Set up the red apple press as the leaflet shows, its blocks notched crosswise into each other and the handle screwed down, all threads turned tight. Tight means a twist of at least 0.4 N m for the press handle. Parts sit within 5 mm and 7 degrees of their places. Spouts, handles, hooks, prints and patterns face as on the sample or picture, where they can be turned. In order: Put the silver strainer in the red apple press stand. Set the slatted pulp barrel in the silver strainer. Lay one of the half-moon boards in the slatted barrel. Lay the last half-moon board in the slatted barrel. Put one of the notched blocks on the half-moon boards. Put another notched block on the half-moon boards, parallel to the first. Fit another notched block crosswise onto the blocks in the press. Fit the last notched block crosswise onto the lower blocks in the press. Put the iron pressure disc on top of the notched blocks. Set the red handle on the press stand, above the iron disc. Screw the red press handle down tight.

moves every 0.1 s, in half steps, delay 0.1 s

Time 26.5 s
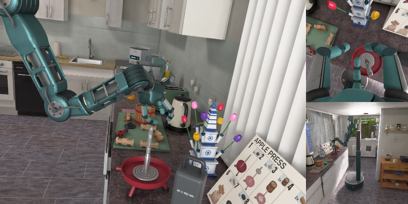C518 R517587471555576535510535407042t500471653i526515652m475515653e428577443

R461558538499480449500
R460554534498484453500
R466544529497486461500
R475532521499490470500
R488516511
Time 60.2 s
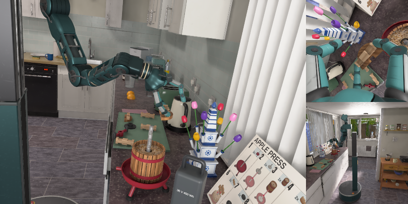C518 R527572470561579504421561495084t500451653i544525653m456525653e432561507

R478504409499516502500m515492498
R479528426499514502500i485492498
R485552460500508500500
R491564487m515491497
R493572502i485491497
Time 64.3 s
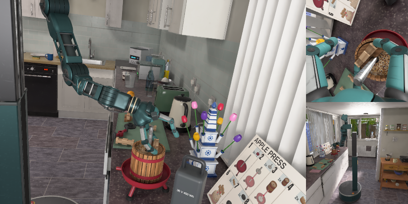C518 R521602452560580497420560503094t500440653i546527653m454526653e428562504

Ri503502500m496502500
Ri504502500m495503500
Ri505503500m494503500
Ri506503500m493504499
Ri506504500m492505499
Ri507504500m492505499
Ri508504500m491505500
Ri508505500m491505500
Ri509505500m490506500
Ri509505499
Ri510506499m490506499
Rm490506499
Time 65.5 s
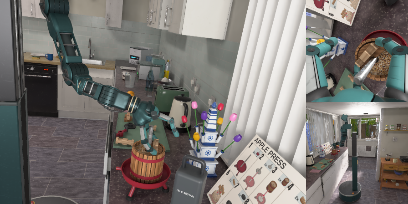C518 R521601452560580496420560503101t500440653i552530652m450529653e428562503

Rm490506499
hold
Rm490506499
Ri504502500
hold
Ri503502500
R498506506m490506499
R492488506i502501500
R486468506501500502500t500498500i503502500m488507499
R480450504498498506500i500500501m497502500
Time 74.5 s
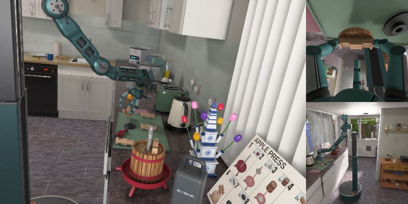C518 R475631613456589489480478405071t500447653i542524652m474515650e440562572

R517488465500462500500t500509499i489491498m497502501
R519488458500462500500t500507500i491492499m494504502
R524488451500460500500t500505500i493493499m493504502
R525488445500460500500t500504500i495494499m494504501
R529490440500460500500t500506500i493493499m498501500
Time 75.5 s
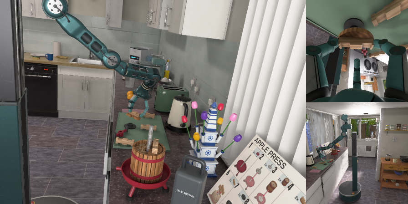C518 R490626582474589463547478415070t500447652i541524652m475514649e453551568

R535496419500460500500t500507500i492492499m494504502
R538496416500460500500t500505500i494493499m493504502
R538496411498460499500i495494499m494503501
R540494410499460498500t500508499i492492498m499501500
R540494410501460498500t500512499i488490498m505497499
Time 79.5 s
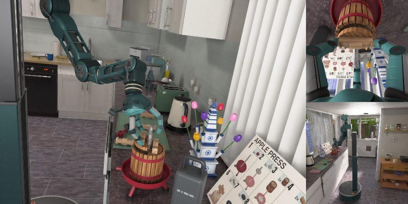C518 R509596454546589499546477586077t500446652i542524653m468519652e439557508

R502516501500500494500t500513499i487489497m506496498
R500522500t500515498i485488496m509495497
R500522500t500513498i485488496
R500522500t500511499i487489497m501500500
R500520500t500508500i490491499m495503502
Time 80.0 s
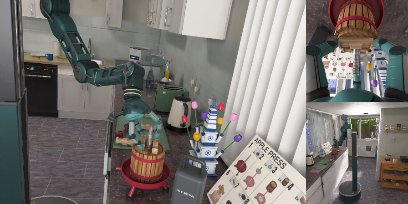C518 R509601454548587499546476586070t500447652i541524652m475514649e438559509

R500512500t500506500i493492499m493504502
R499506502t500505500i494493499m493504502
Rt500504500i494494499m495503501
Rt500507500i491492499m499500500
Ri492493499m503499500
Rt500502500i497498500m502499500
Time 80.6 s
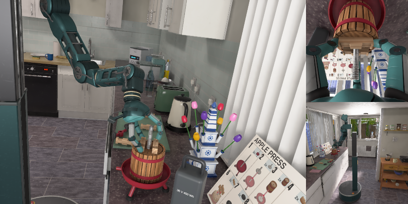C518 R509602454549587498546477586076t500447652i542524653m468519652e437559509

Rt500499500i501500500m499500500
Rt500498500m498501500
Rt500497500i501501500m497502500
Rt500497500i502501500m497502500
Rt500493500i505503500m493504500
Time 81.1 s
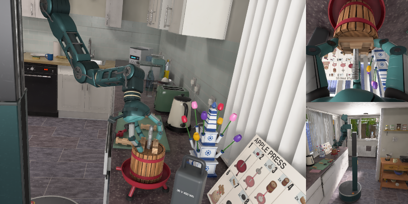C518 R509602454549587498546477586079t500445652i543525653m466520652e438559509

Rt500488500i510506500m485508501
Rt500487500i511507500m484509501
Rt500488499i512507499
Rt500496500i512507499
Rt500504501i512507499
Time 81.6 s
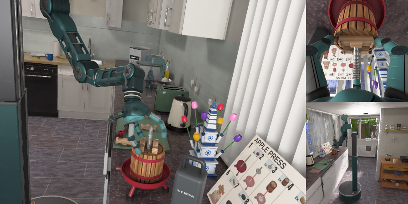C518 R509602453549587498546476586105t500431652i548528652m449529653e438559509

Rt500507501
Rt500508500i511506499
hold
hold
R493486504i510506500
R488466507499498502500t500499500i512507500m497502500
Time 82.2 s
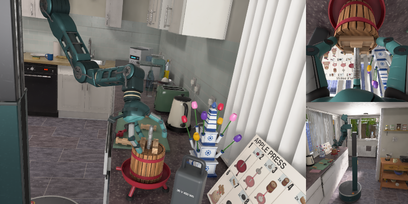C518 R508601454548588499546476585106t500440652i557533652m449529653e437559509

R487452509496496505500t500492500i506503500m492505500
R486460519495496511500t500490500i501501501m491505500
R483482547494494521500
R478508577495490530500
R476526597494488532500i499499500
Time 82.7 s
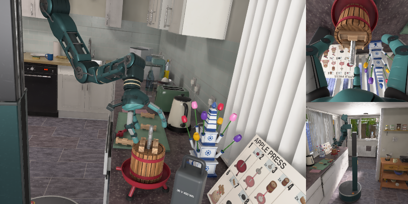C518 R504594460539592497545484588123t500431652i562536653m440535653e439561514

R475536603496488528500
R472544604495488522500
R471548600497486518500
R471552596497486516500
R469556593500486515500
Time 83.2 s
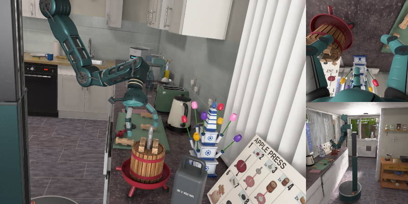C518 R497605487519598496536497593123t500430652i561535653m440535653e433570529

R469560595500486515500
R469558593498484514500
R469560593498484512500
R469560589498484512500
R468560582498484512500
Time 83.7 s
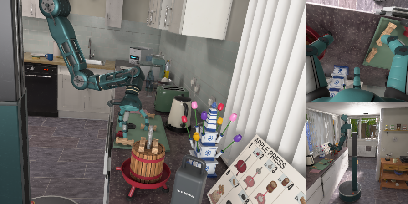C518 R487622513506600495522503598123t500430652i561535653m440535653e423576541

R472558571498484512500
R480552550497486510500
R488544532498488508500
R493526517499492504500
hold
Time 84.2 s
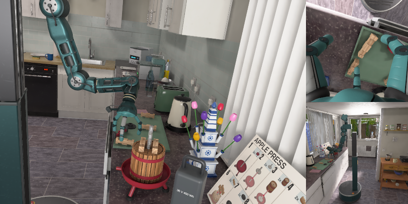C518 R482633525499600493511507599123t500430652i561535653m440535653e419578546

hold
hold
hold
hold
R501518498
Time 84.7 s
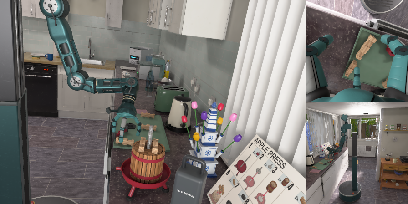C518 R482634525499600493510507599123t500430652i561535653m440535653e418578546

R501536496
R499542498
R501538498
R500532500
R500524500
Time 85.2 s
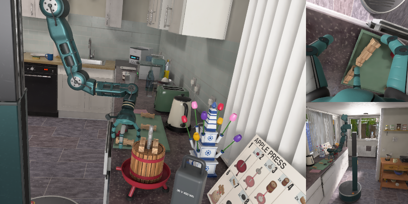C518 R482643525499600493510507599123t500430652i561535653m440535653e419578546

R499514502
hold
hold
Rt500503500i498499500m502499500
Rt500509500i493496500m507496500
Rt500507500i499499500m501500500
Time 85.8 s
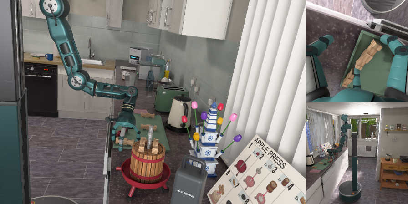C518 R482645525499600493510507599117t500434652i558534652m442533653e419578546

Rt500508501i488493501m511494501
Rt500497500i498499500m501499500
Rt500499500i497498500m503498500
Rt500500499i502501499m498501499
Rt500504500
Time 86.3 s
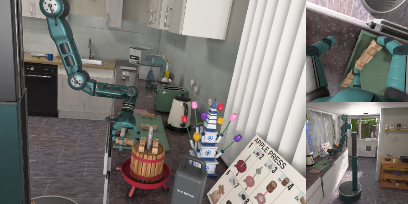C518 R482645525499600493510507599108t500438653i554531653m446531653e419578546

Rt500504500
Rt500513500i481489499m518489499
Rt500526497i464479494m536479494
Rt500497500i498499500m502499500
Rt500501500i483490499m518490499
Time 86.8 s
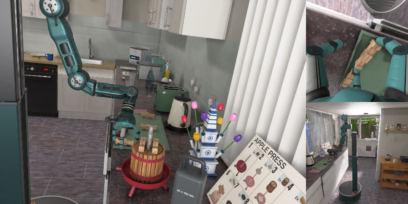C518 R482645525499600493510507599092t500456652i551530652m448530652e419578546

Rt500486501i499499500m502499500
hold
Ri498499500m503498500
Ri497498500
R500498500i496498500m504497500
R500488500m505497500
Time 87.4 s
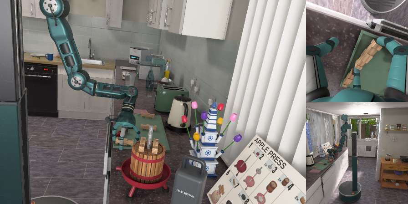C518 R482645525499600493510507599103t500442653i553530652m447530652e419578546

R500474500i495497500
R500466500m505497500
R500464500i494497501
R500476500m506496501
Ri494496501
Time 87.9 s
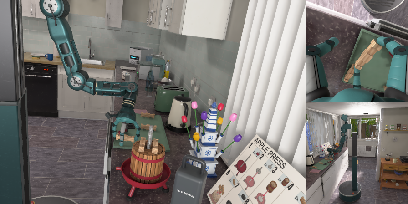C518 R482637525499600493510507599102t500442653i552530653m448530652e418578546

Ri493496500m507496500
hold
R501496498m507496500
R504478495499502502500i492496500m508496500
R510456486
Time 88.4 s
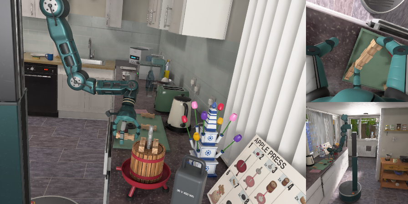C518 R482636524499600493510507599102t500442653i552530653m448530652e419578545

R523436472501502502500i492495500
R534426456i491495500m508495500
R545422443500502500500m509495500
R547422435500502500500
R549422429500502500500i490494500
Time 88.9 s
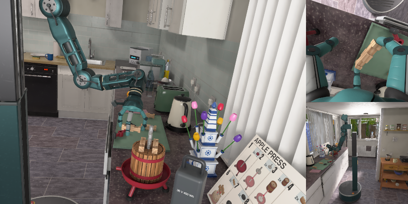C518 R492617513498600494512507599102t500442653i552530653m448530652e430573541

R548422427m510494500
R546422426
R544424426
R542424423i489494500
R539424422i489494499m511494500
